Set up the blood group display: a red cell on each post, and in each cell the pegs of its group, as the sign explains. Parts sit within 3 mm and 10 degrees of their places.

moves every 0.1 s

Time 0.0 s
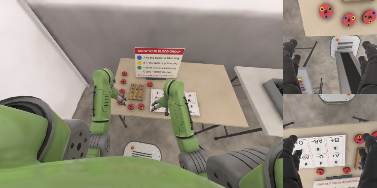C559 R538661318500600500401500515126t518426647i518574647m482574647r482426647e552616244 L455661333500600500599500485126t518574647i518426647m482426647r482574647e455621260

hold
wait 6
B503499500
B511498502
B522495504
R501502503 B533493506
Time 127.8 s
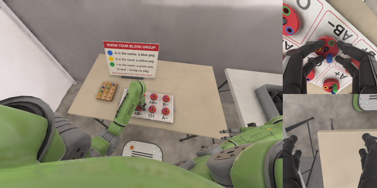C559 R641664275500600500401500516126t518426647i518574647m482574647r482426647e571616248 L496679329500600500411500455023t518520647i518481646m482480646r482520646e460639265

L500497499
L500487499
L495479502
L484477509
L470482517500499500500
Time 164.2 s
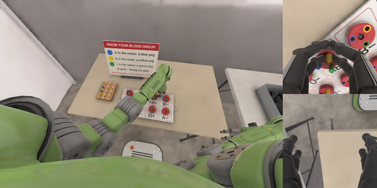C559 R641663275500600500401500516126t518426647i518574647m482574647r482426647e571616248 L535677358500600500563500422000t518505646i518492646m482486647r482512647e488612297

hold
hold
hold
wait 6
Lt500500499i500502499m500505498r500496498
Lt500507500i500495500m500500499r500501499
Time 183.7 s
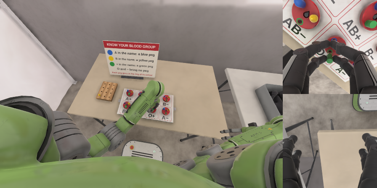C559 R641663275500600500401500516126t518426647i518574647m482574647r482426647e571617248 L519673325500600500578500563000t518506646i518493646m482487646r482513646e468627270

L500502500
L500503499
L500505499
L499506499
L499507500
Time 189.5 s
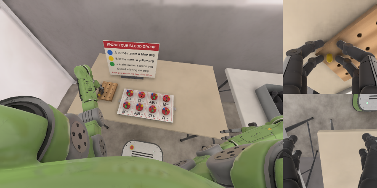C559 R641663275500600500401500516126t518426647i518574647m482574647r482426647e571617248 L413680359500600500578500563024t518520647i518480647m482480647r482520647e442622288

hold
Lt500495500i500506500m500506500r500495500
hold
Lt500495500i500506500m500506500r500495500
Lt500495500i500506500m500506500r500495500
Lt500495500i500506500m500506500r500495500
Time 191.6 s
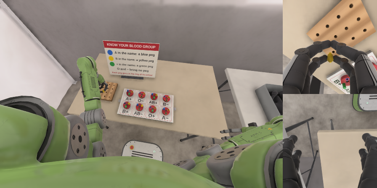C559 R641663275500600500401500516126t518426647i518574647m482574647r482426647e571617248 L430664358500600501578500563000t518508646i518495646m482489647r482514647e448617285

L566498497t500499499i500502499
L566500497
L566501498
L566501497
L566501497
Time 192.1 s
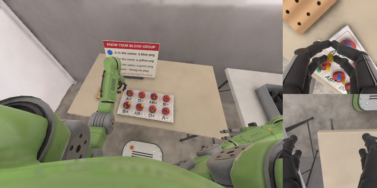C559 R641663275500600500401500516126t518426647i518574647m482574647r482426647e571617248 L465663357499600500578501563000t518508646i518495646m482488647r482514647e458619283

L566501497
L566501497i500503499
L566500498
L566500498
L566500497
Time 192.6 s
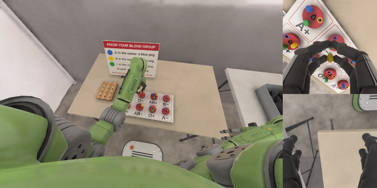C559 R641663275500600500401500516126t518426647i518574647m482574647r482426647e571617248 L500663356499600500578501563000t518508646i518495646m482488647r482514647e470619288

L566500497
L566500497500501499500
L565501498t500497500
L565503498
L561507498
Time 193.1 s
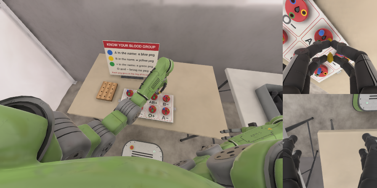C559 R641663275500600500401500516126t518426647i518574647m482574647r482426647e571617248 L535664355499600499578501562000t518508646i518495646m482488647r482514647e488614296

L552513498i500504499
L538518499
L521520499
L508517500i500504498
L502510500
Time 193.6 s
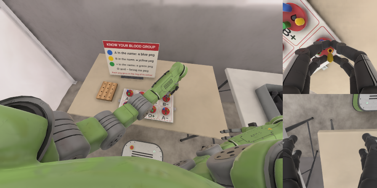C559 R641663275500600500401500516126t518426647i518574647m482574647r482426647e571617248 L553672354499600499578501562000t518508646i518495646m482488647r482514647e499611300

hold
L499500500
hold
hold
L498501499
L498503498
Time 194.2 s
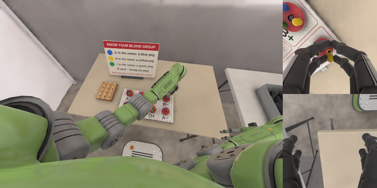C559 R641663275500600500401500516126t518426647i518574647m482574647r482426647e571617248 L553673355500600500578500562000t518508647i518495646m482488647r482514647e499611300

L498505498
L499506498i500503499
L499507499
L499507500
L499506500i500503498
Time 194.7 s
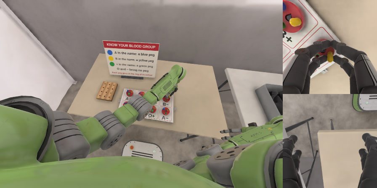C559 R641663275500600500401500516126t518426647i518574647m482574647r482426647e571617248 L553676354500600500578500562000t518508646i518495646m482488647r482514647e499612300

L499506499
L499504499
hold
hold
Li500504499
Lt500500499i500501499m500505498r500495498
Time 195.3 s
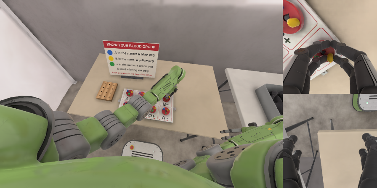C559 R641663275500600500401500516126t518426647i518574647m482574647r482426647e571617248 L553678354500600500578500562000t518508646i518494646m482488647r482514647e498612300

Lt500506500i500494500m500499499r500500499
Lt500511501i500487501m500493500r500505500
Lt500511501i500486501m500492500r500506500
Lt500507500m500492500
Lm500493500
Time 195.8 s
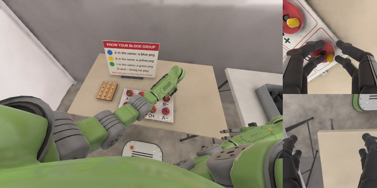C559 R641663275500600500401500516126t518426647i518574647m482574647r482426647e571617248 L553678354500600500578500562023t518520647i518481647m482481647r482520647e498612300

Lm500496500r500501500
Lm500499500
L500493499m500501500
L499482499m500502500
L490473501
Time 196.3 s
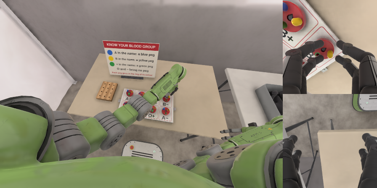C559 R641663275500600500401500516126t518426647i518574647m482574647r482426647e571617248 L552673354500600500578500562024t518520647i518480647m482479646r482520647e498612299

L477469503
L460473505
L444482507
L435491508
L433496508
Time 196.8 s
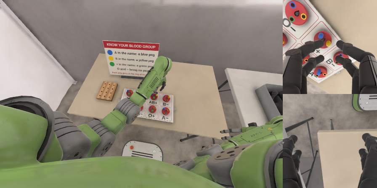C559 R641663275500600500401500516126t518426647i518574647m482574647r482426647e571617248 L530663357501600500578499562024t518520647i518480647m482480646r482520647e485615296

L433497508
L433497509
L433498509
L433498509
L433498509
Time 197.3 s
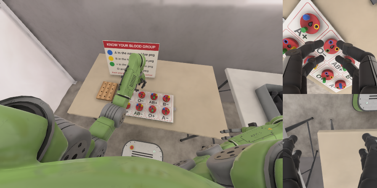C559 R641663275500600500401500516126t518426647i518574647m482574647r482426647e571617248 L492661362501600500578499562024t518520647i518480647m482480646r482520647e469618292

L433498509
L433498508
L434497508
L439497508
L447498506
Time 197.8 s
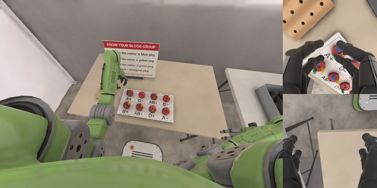C559 R641663275500600500401500516126t518426647i518574647m482574647r482426647e571617248 L462659366501600500578499562024t518520647i518480647m482480646r482520647e457616292

L459499505
L470500503
L483499502
hold
L499500499
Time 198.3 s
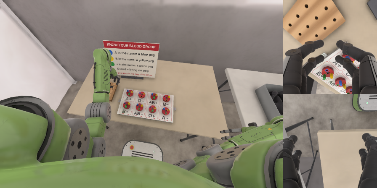C559 R641663275500600500401500516126t518426647i518574647m482574647r482426647e571617248 L448659368500600500578500562024t518520647i518480647m482480646r482520647e453614293

hold
hold
hold
hold
hold
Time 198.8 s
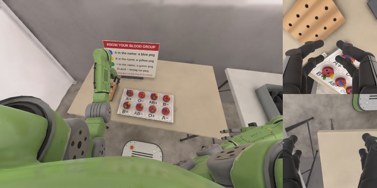C559 R641663275500600500401500516126t518426647i518574647m482574647r482426647e571617248 L448659368500600500578500562024t518520647i518480647m482480646r482520647e453614293

hold
hold
hold
hold
hold
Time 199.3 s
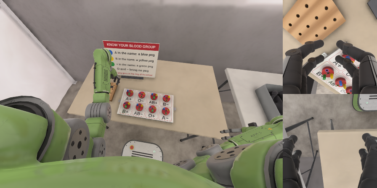C559 R641663275500600500401500516126t518426647i518574647m482574647r482426647e571617248 L448659368500600500578500562024t518520647i518480647m482480646r482520647e453614293

done
